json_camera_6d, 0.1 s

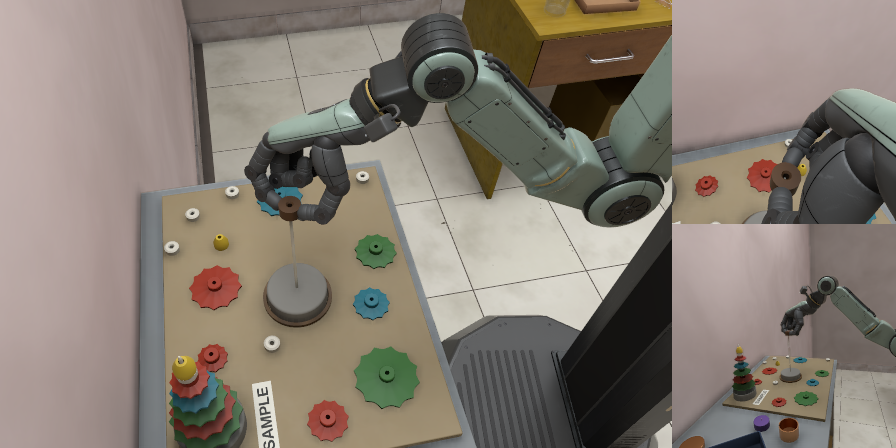R -58 -13 735, -21 85 48, -88 -38 29, 11, tips 23 35 129, 24 75 131, 8 55 75, -14 52 67. Camera 782, 0 -62 -79
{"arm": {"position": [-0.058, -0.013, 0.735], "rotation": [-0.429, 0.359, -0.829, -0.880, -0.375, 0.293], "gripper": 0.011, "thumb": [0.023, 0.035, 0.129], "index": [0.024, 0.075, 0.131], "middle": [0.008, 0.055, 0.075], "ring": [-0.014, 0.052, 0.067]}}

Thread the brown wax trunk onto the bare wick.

{"arm": {"position": [-0.058, -0.012, 0.735], "rotation": [-0.429, 0.359, -0.829, -0.879, -0.375, 0.293], "gripper": 0.000, "thumb": [0.023, 0.041, 0.127], "index": [0.025, 0.067, 0.127], "middle": [0.008, 0.054, 0.076], "ring": [-0.014, 0.052, 0.067]}}
